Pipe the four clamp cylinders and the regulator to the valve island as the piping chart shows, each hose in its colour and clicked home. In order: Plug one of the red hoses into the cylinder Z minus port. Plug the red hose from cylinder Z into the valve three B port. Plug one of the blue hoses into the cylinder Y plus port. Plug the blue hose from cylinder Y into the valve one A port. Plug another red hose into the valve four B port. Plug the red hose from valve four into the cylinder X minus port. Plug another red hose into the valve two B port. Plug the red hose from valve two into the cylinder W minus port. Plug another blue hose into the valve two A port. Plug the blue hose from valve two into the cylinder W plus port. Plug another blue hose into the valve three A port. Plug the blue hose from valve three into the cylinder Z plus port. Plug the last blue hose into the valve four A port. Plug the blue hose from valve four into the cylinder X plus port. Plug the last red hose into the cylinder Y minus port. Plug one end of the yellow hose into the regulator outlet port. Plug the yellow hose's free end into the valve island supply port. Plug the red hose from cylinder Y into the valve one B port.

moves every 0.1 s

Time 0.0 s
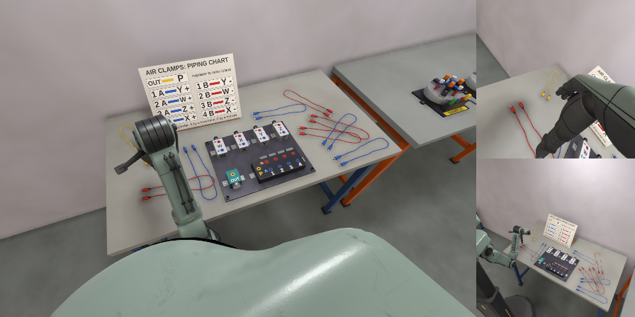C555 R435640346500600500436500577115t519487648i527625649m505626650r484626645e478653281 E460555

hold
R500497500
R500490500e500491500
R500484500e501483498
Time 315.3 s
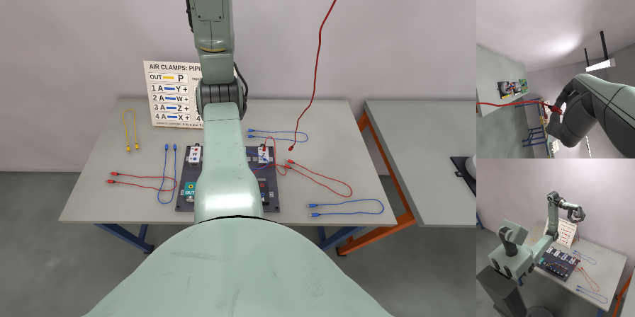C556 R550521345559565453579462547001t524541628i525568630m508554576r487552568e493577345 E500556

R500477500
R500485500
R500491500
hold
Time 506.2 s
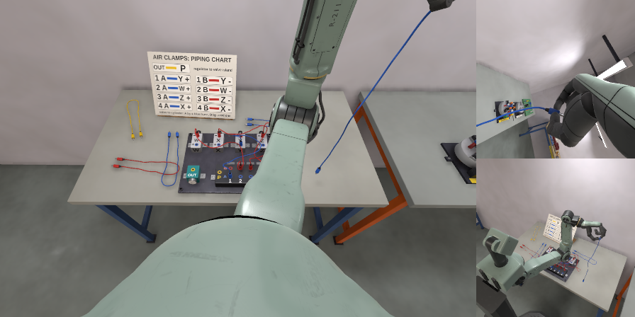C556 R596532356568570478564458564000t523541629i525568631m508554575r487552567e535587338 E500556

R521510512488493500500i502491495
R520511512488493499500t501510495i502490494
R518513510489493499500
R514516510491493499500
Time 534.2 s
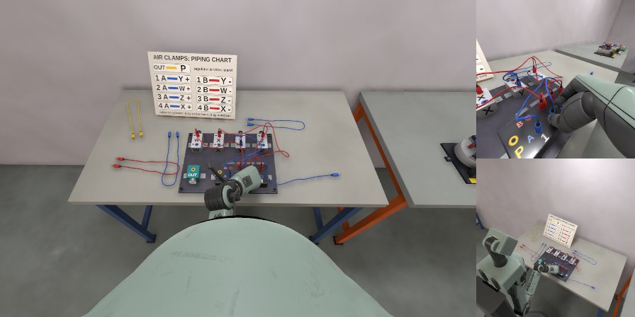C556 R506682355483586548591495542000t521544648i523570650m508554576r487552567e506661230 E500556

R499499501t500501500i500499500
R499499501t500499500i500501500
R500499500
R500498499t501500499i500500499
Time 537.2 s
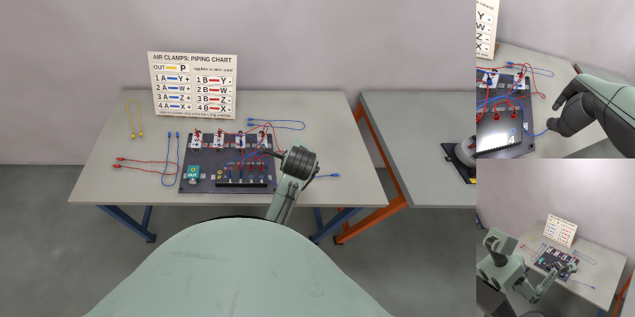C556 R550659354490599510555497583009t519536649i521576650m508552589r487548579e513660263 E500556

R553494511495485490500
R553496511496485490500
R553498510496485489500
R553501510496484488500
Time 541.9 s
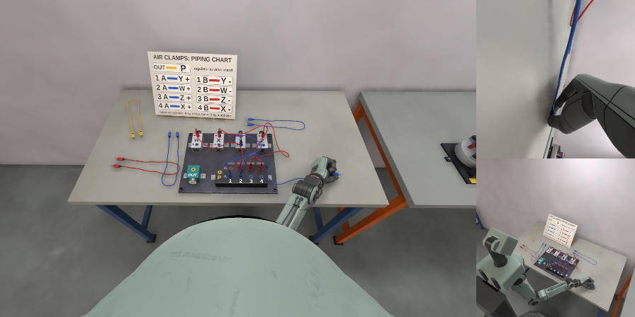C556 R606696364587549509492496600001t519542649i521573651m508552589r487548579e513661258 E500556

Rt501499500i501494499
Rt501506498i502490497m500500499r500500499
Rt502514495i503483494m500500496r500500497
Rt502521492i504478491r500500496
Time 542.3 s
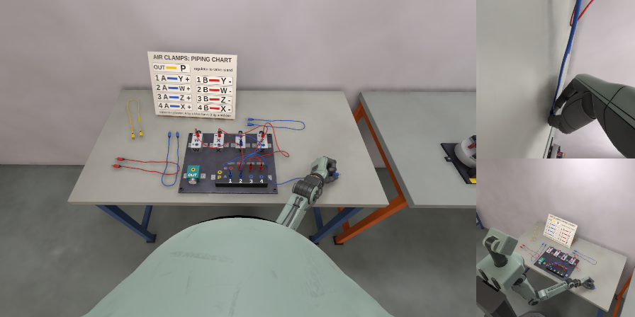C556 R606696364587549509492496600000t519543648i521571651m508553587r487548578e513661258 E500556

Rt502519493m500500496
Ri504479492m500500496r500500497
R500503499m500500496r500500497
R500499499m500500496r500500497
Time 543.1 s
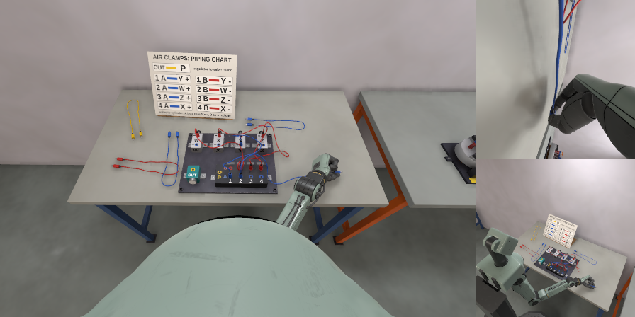C556 R606690364586550508492497600000t519544648i523571650m508553578r487550570e513661258 E500556

R500488500m500501497
R500494500r500501498
Rr500502499
hold
hold
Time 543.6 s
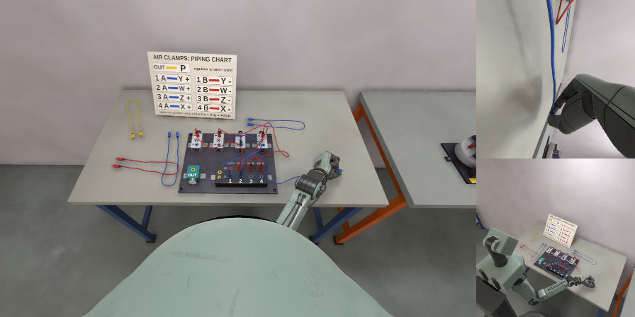C556 R606687364586550508492497600000t519543648i521571650m508554576r487552567e513661258 E500556

R499498501
R498495501500501500500
R497491502
R495488503500501500500
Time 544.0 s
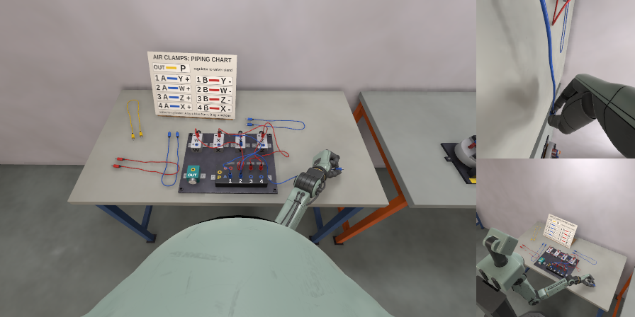C556 R604685364586550507493497600000t519543648i521571650m508554576r487552568e513661258 E500556

R494484503501501500500
R492480504501501500500
R489476505501502500500
R487473506501503500500
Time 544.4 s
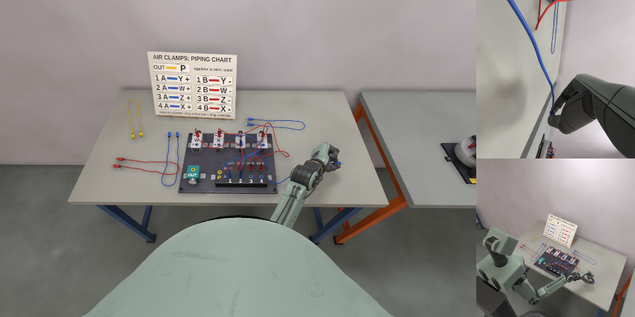C556 R600675366587550506496495600000t519543648i521571650m508554576r487552568e512661259 E500556

R485471507501503500500
R483469507502503500500
R481469507502503500500
R479469507502503500500t502510497
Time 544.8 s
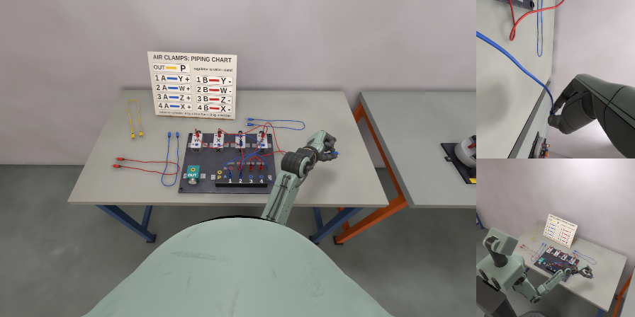C556 R593663369587550504500493600000t519543648i521571650m508554576r487552568e512660262 E500556

R478468507503503499500t502512497i502487496
R476467507504503499500t502514496i502485495
R475467507503503500500t502516495i503483494
R475467507503503500500t502518494i503482493
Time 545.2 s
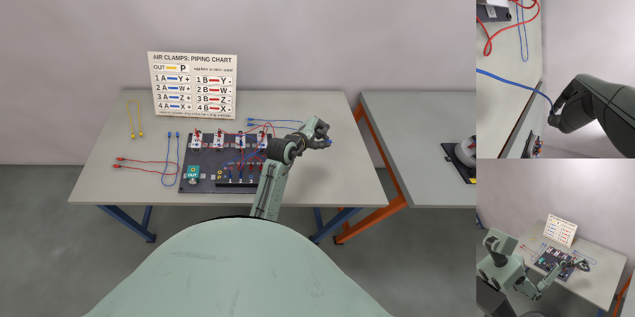C556 R581646372587549503504487599000t520543648i521570650m508554576r487552568e511659267 E500556

R474467508503504499500t502520493i503480492
R474468508503504499500
R474468508503503499500
R474467507503503499500
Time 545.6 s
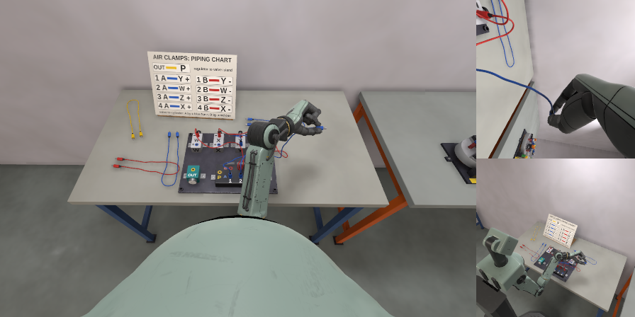C556 R570632375588547501509482598000t520543648i521570650m508554576r487552568e509657275 E500556

R474468507503504499500t502518494i503483494
R473470507503503499500t502520493i503481493
R471472507503502499500t502517494i503484494
R469473507503502500500t502511497i502489497
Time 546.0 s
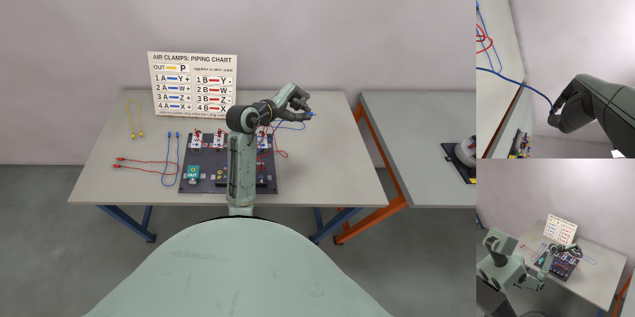C556 R557618378589546499513477596000t520543648i521570650m508554576r487552568e504654284 E500556

R467475506502502500500t501509497i501491497
R466478506502502500500
R464480507502501500500
R463481506
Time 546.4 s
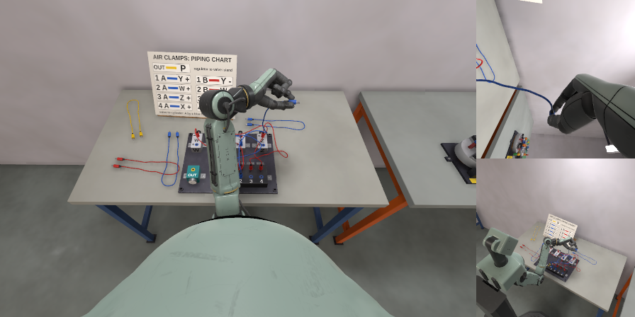C556 R541609381589546499514474595000t520543648i521570650m508554576r487552568e497650293 E500556

R463482506501500501500
R462483506502500501500t501510497i502490497
R462483506i502491497
R462484506502500501500
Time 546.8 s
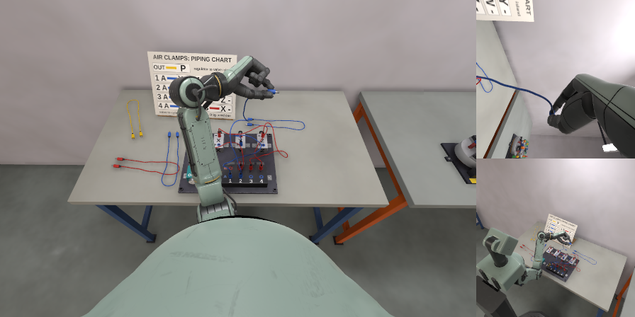C556 R524601384588547501515471595000t520543648i522570650m508554576r487552568e488645299 E500556

R462486506502499502500i501491497
R462489505501499502500
R462493504501498504500
R462497504502498505500
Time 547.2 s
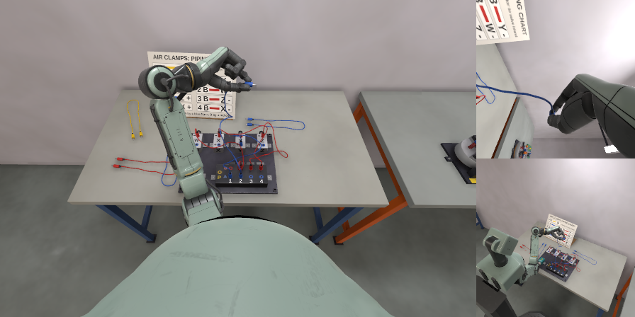C556 R507597386586551504514470594000t520543648i521570650m508554576r487552568e478640303 E500556

R463501503502498506500
R462504502501497507500
R462508502501496508500
R462511502501496509500
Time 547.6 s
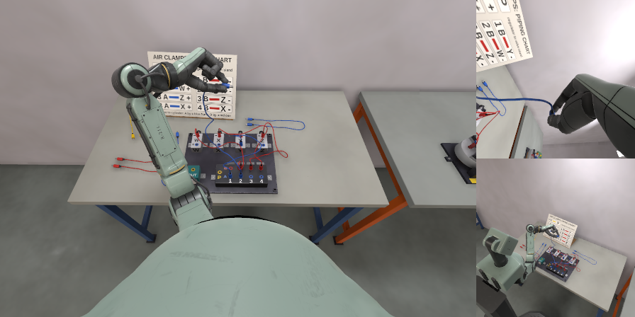C556 R491599387581559508513469594000t520543648i521570650m508554576r487552568e471637303 E500556

R462513501501496510500i502490497
R463513502501495510500
R463514502501495510500i501491497
R464514501501496511500t500512497i501489497
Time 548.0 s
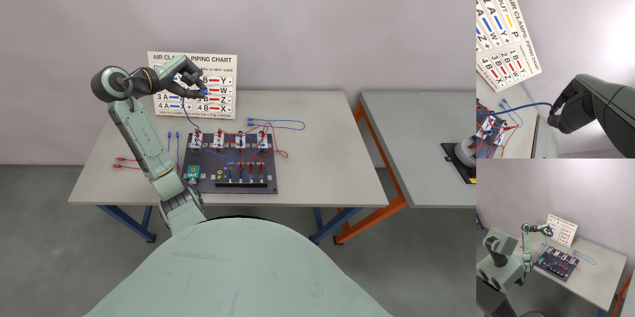C556 R472607388569571515511469595000t520543648i521570650m508554576r487552568e465636301 E500556

R466516501500496512500t501514496i502487496
R468517501500496513500t501516495i502485495
R470518501500497514500t501513496i502486496
R472521501499498516500t502515495i503484495
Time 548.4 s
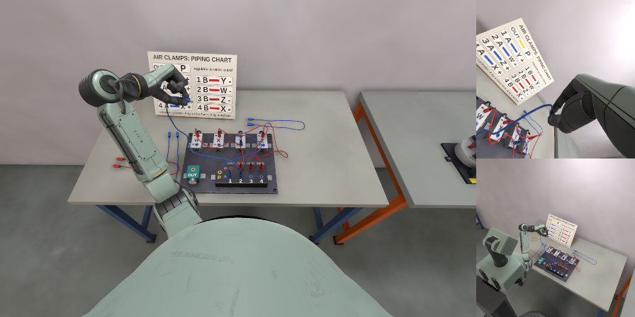C556 R457615389552583518512472595000t519544648i521570651m508554576r487552568e462635300 E500556

R474523501499498517500t502517494i503482494
R476524501499498518500t502519493i503481493
R478525500499499519500t502520492i503480492
R481526500499500520500
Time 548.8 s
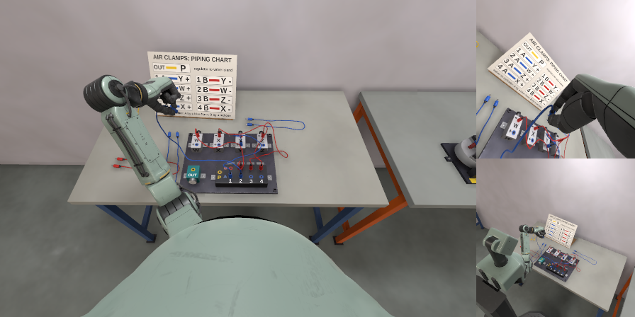C556 R445627389527595517518478596000t519544648i521570650m508554576r487552568e464637299 E500556

R482527500499500520500t502519493
R484526501500500520500
R491526501500500519500
R498525501500501518500
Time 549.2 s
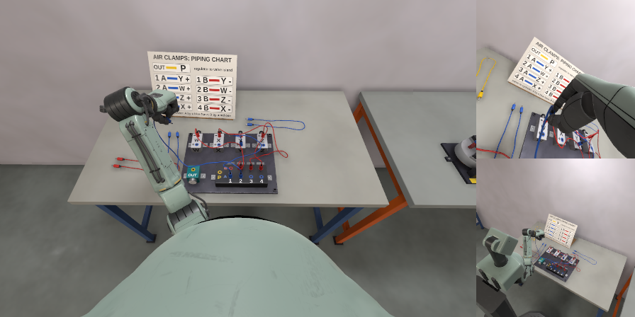C556 R438639389499599516524484596000t519544648i521570650m508554576r487552568e470642295 E500556

R506524502500501517500
R514523502499501516500
R522522502499502515500
R529520503499502514500t501514495i502486495
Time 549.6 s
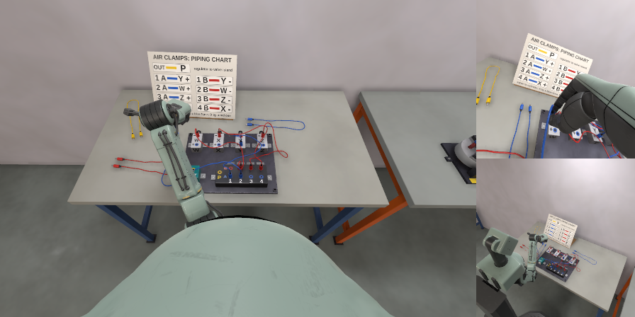C556 R444649390476596515529492595000t519544648i521570650m508554576r487552568e481649290 E500556

R535519503498502512500t501509497i502492497
R538519503498502511500t501510497i502490497
R535519504499502510500
R529519504499502509500t501512496i501488496
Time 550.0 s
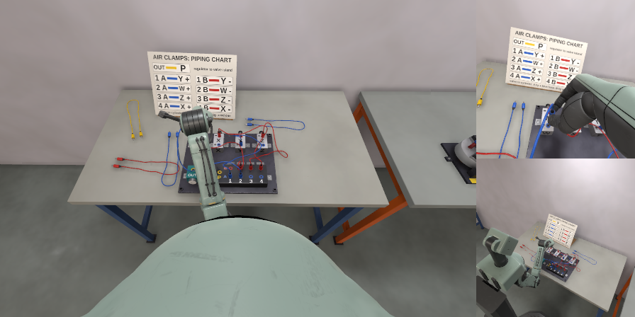C556 R458658392461591514532500595000t519543648i522571651m508554576r487552568e492653284 E500556

R522518503499502508500t501514495i502485495
R517518503499502506500t502516494i503483494
R511516503500502504500t501514495i502486495
R506514503500501503500t501511497i502488496
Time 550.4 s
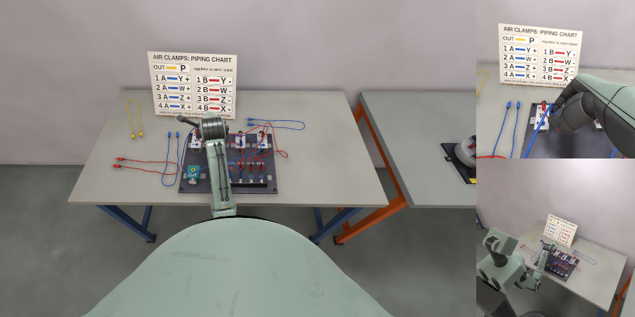C556 R465665393453587514534504594000t519544648i521570650m508554576r487552568e497655280 E500556

R502511502t501509498i501490497
R498508502t501508498
R497506501t501509497i501491497
R497504501
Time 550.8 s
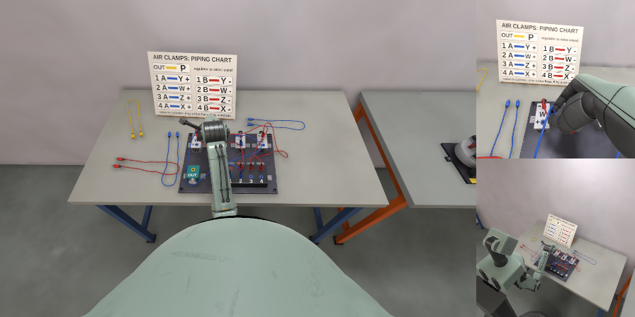C556 R464669394452587513535504594000t519543648i521570650m508554576r487552568e498656279 E500556

Rt501509498i502489497
R500500500
hold
hold
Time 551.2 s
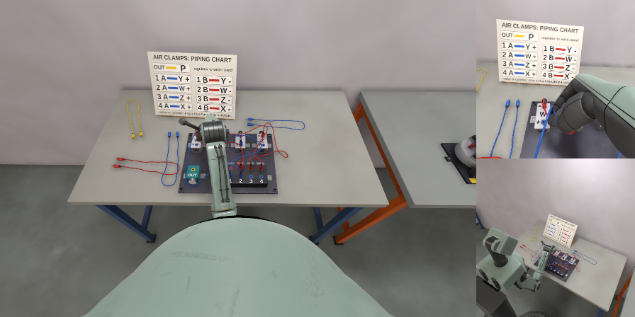C556 R464669394452587514535504594000t519543649i522570651m508554576r487552568e497656279 E500556

hold
R497503501
R494506502501500501500
R491510503502501501500
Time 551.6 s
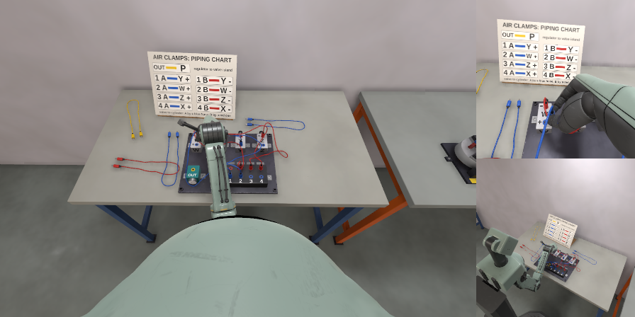C556 R462671395452586515535504594000t519543649i522570651m508554576r487552568e497656279 E500556

R488514503502501500500
R489515503502500500500
R493514502
R497510501501500500500
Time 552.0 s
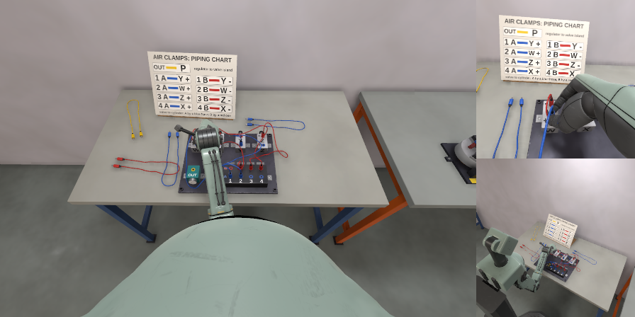C556 R458677396452586516535502594000t519543649i522570651m508554576r487552568e496656277 E500556

R499506500
hold
hold
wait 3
R500501500
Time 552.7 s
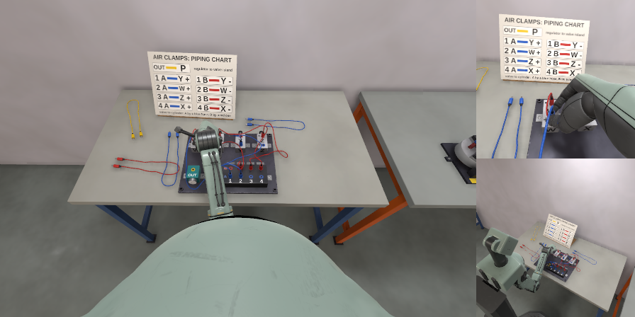C556 R458678396452586517535501594000t519543649i522570651m508554576r487552568e496657277 E500556

R500502500501500499500
R500502500
R500503500
R500503500
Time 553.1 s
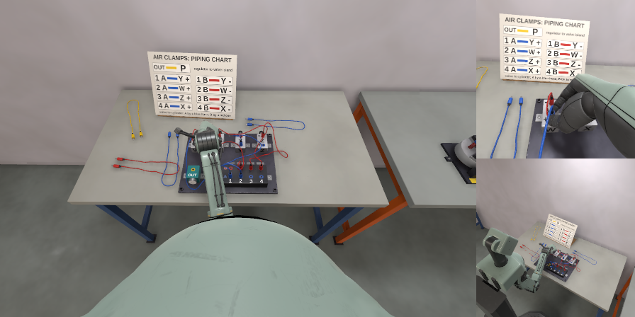C556 R458679396453586518535500594000t519543649i522570651m508554576r487552568e496657276 E500556

R500503500
R500503500
R500503500t501511496i501488496
Rt502513496i502486496
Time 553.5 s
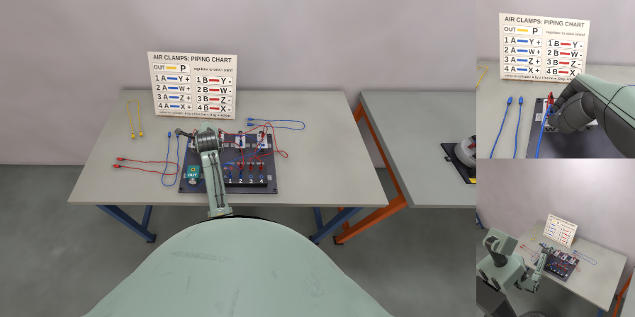C556 R458679396453586518535500594000t519543649i522569650m508554576r487552568e496657276 E500556

Rt502515495i502484495
Rt502517495i503483494
Rt502520493i503480492
Rt503522492i504479491
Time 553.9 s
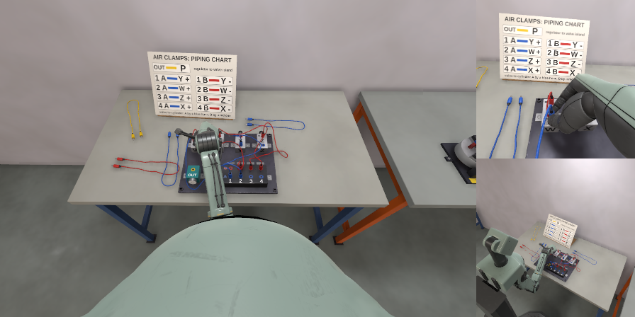C556 R458679396453586518535500594000t519543649i522568650m508554576r487552568e496657276 E500556

hold
Ri504479492
hold
R500503500
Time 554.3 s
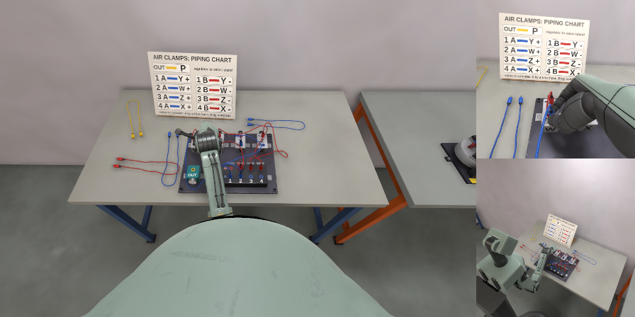C556 R458679396453586518535500594000t519543648i523569651m508554576r487552568e496657276 E500556

R500504500
R501505500
R501506500
R500506500
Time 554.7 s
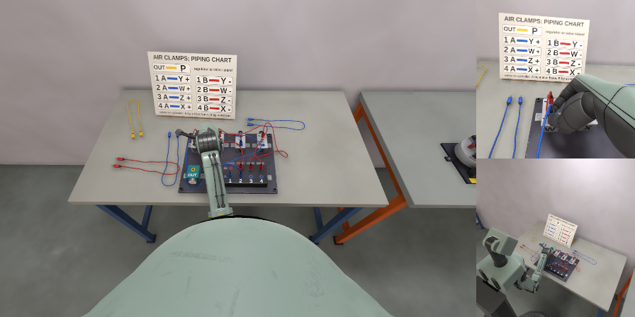C556 R458680397452586518535500594000t519543648i523569651m508554576r487552568e496657276 E500556

hold
R499505500
hold
hold
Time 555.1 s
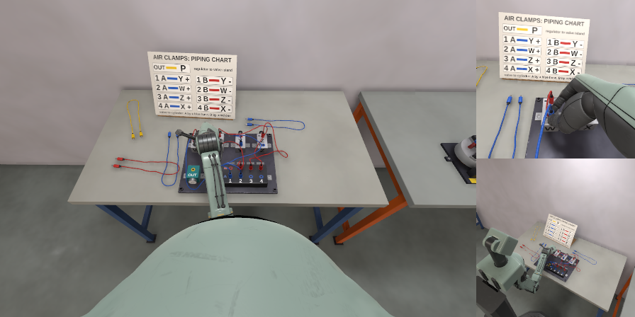C556 R458680397452586518535500594000t519543648i523569651m508554576r487552568e496657276 E500556

hold
R500505500
R500506500
hold
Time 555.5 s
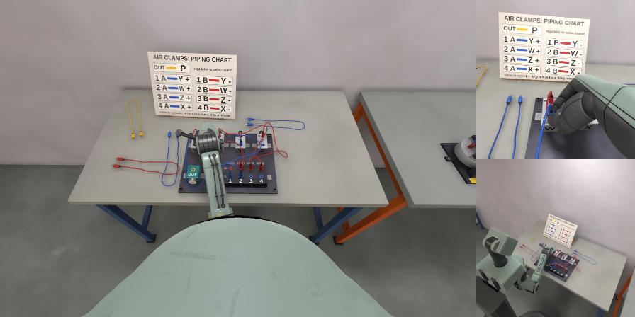C556 R458681397452586518535500594000t519543648i523569651m508554576r487552568e496657276 E500556

hold
hold
hold
R499503500t502519494i502481493m500500501r500499501
R499500500t501510497i500491496m500499506r500498505
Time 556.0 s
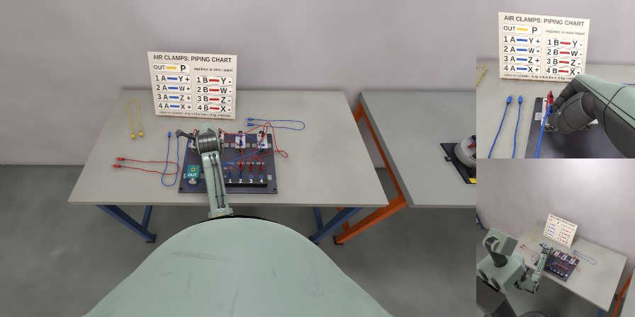C556 R458680397452586518535500594000t519543648i523569651m508554576r487552568e496657276 E500556

Rt500499500i499501499m500499510r500499506
R500500501t500496500i498505500m500501509r500497509
R500499500t500495500i498505500m500500505r500498508
R499499500t501496500i498504500m500500503
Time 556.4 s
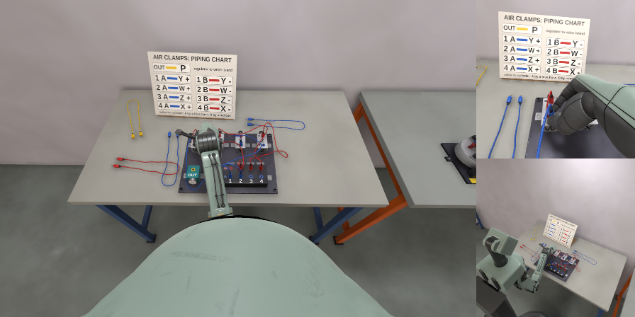C556 R458680396453586518535500594004t519540649i521573650m508554586r487548577e496657276 E500556

R498498501i499501500m500500502
R498498501t501500500m500500502
Rt500501500m500500502
hold
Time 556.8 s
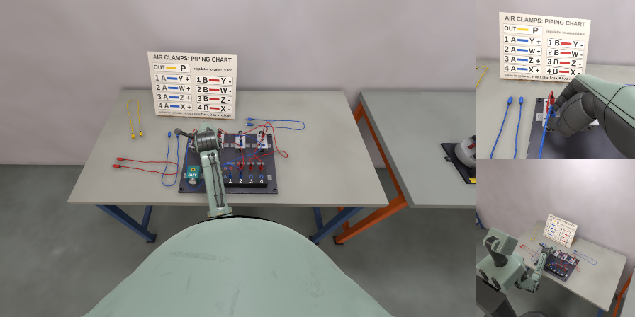C556 R458680396453586518535500594006t520539649i521574650m508553589r487548580e496657276 E500556

hold
R499500500t500503500i501495500
Rt500505500i501494500
R499500501i501494500
Rt500505500i500498500
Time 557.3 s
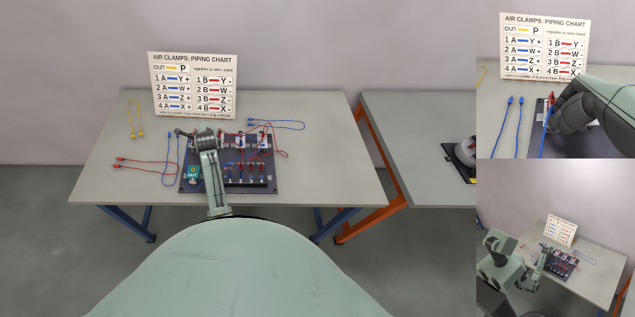C556 R457680397453586518535500594002t519540649i521571651m508553589r487548580e496657276 E500556

Rt501513496i502485495m500499499r500500499
Rt503527490i505472489m500500496r500500496
R500501500t505537483i508462481
Rm500500496r500500496
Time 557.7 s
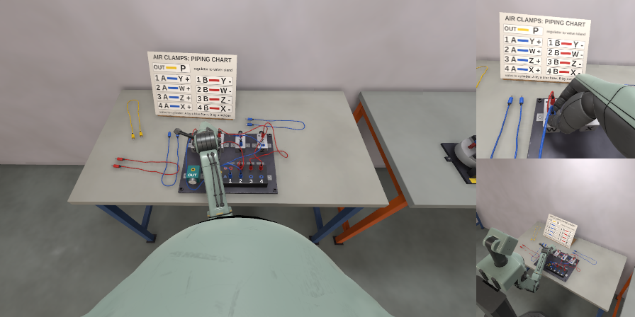C556 R457680397453586518535500594000t519542649i522568651m508553586r487548576e496657276 E500556

R501502499i507464482m500500496r500500497
R501503499m500500496r500500497
R501505499m500500496r500500497
R501507499m500500496r500501497
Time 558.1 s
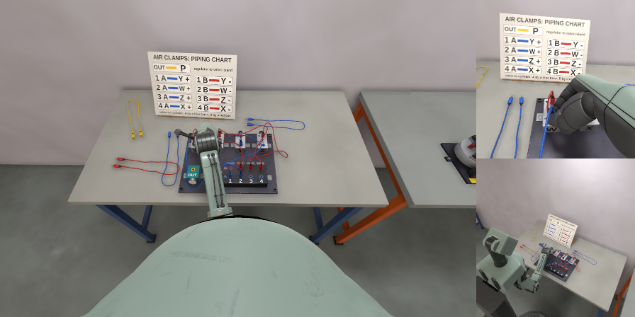C556 R457680397452586518535499594000t520543649i522568651m508553581r487548572e496657276 E500556

R501510499
R501512499m500500497r500501497
R500513499499500499500m500501497
R500513500
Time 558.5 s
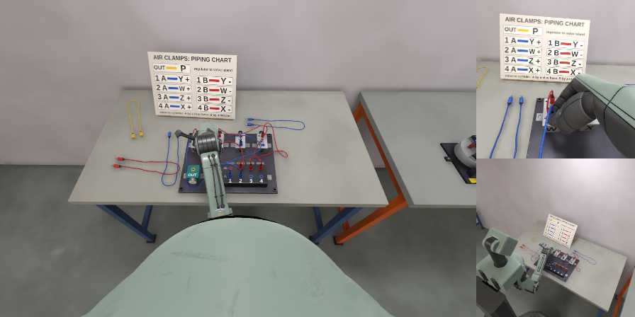C556 R457681397452586519535499594000t520543649i522568651m508554577r487550569e496657276 E500556

Rm500501498r500501498
hold
hold
R500512499r499501500
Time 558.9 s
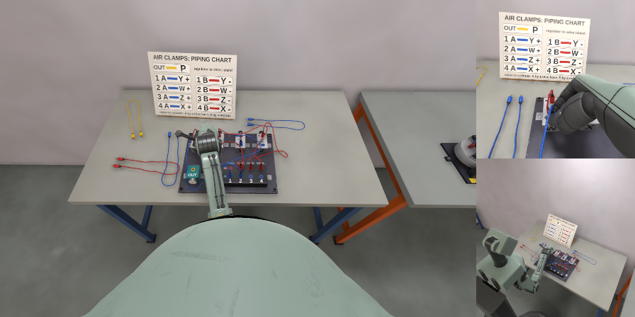C556 R458681397452586519535499594000t520543649i522568651m508554576r487551567e496657276 E500556

R501510498
R501511498
R501511498
hold
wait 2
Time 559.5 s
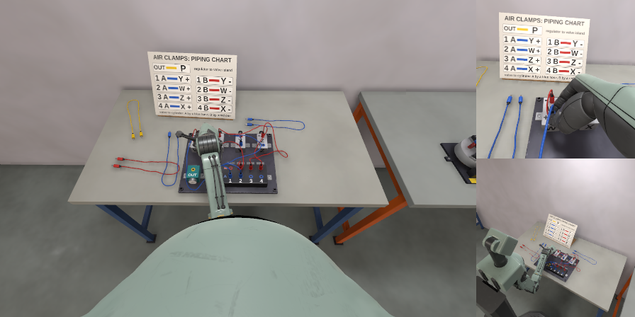C556 R458682397452586519535499594000t521543649i522568651m508554576r486551568e496657275 E500556

R500505500t503532486i506467484m500500501
R500499500t501517494i502483493m500498504r501498505
R500499500t499499499i499502498m500499507r500500508
R500499500t500492500i499509499m500499508r501498511
